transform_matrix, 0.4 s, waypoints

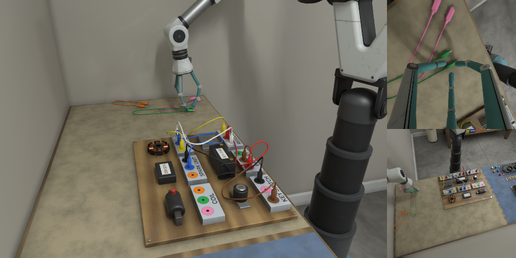R 192 -601 18, -14 6 -99, -15 99 8, 29, tips 0 -22 199, 15 9 200, -19 11 200. Base. Camera 785 384 474, -48 -76 -44, -85 53 0
matrix: -0.978 -0.151 -0.142 0.192 -0.160 0.985 0.058 -0.601 0.131 0.079 -0.988 0.018; gripper: 0.029; thumb: 0.000 -0.022 0.199; index: 0.015 0.009 0.200; middle: -0.019 0.011 0.200
base: 0.000 0.000 0.000

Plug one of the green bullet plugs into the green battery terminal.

matrix: -0.979 -0.146 -0.139 0.190 -0.155 0.986 0.058 -0.600 0.128 0.078 -0.989 0.003; middle: -0.019 0.010 0.200
